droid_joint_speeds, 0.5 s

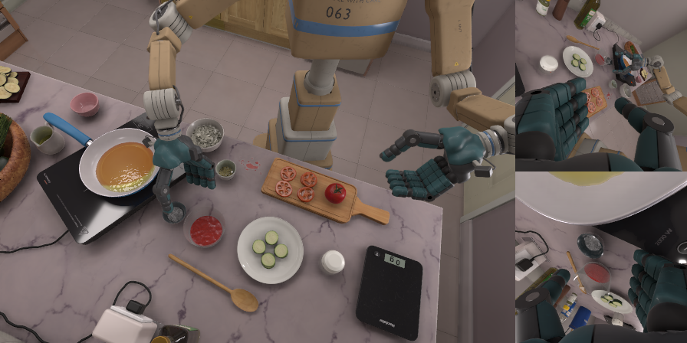R joints 2 58 96 -118 64 38, 535 -506 96, 51 10 -85, -74 56 -38, 118, tips 0 -74 180, 43 70 184, 14 70 184, -14 70 184, -43 70 184. L joints 38 17 88 79 -96 90, 573 42 274, 3 -87 -50, -58 -42 70, 52, tips 0 40 180, 43 -38 183, 14 -38 183, -14 -38 183, -43 -38 183. Torso joints 653. Camera 897 -349 879, -47 7 -88, 6 100 5

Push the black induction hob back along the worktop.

[-0.26, 0.23, 0.09, 0.24, -0.22, -0.05, 0.23, 0.000, 0.000, 0.000, 0.000, 0.003, 0.000, 0.000, 0.000, 0.000, 0.000, 0.000, 0.000, 0.000, 0.000, 0.000, 0.00, 0.00, 0.01, 0.00, 0.00, 0.00, 0.67, 0.000, 0.000, 0.000, 0.000, 0.000, 0.000, 0.000, 0.000, 0.000, 0.000, 0.000, 0.000, 0.000, 0.000, 0.000, 0.000]
